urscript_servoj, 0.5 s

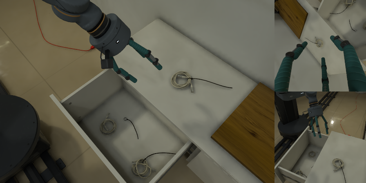R joints 43 -50 43 100 -74 17 -42, 724 -112 483, 55 -17 -82, -81 -37 -46, 96. Torso joints 457. Camera 595 -490 1000, 13 49 -86, 96 -29 -2
servoj([0.7560, -0.8768, 0.7430, 1.7389, -1.2901, 0.2982, -0.7253])
rq_move(64)
set_torso([0.457])

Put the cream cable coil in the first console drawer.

servoj([0.8391, -0.9958, 1.0513, 1.3329, -1.6871, 0.3581, -0.6718])
rq_move(75)
